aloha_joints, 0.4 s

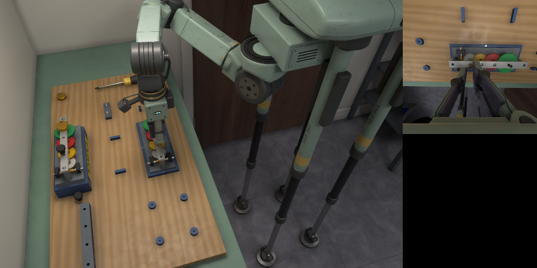R joints 60 105 -65 130 -62 98 78, 544 53 119, 0 1 -100, -4 -100 -1, 13. Torso joints 618. Base. Camera 634 658 791, -22 -63 -74, -95 33 1
[1.054, 1.833, -1.129, 2.270, -1.078, 1.711, 1.354, 0.11, 0.618, 0.000, 0.000, 0.000]

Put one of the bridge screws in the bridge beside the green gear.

[1.120, 1.828, -1.108, 2.201, -1.080, 1.764, 0.838, 0.17, 0.618, 0.000, 0.000, 0.000]
